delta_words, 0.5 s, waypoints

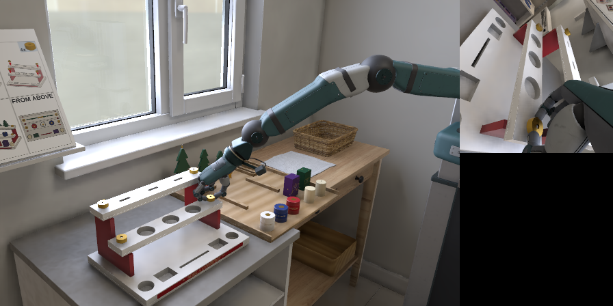R -39 535 1044, -10 97 23, -93 -1 -36, 9, tips 15 30 107, 18 64 108, 7 45 63. Base. Camera 1439, 1 35 94, 100 -3 0

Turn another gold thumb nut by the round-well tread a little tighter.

R right 3 down 2 near 1 tipnear 9 cw 11 tipright 3 close 9t505520489i503479488m500501499 B500500500
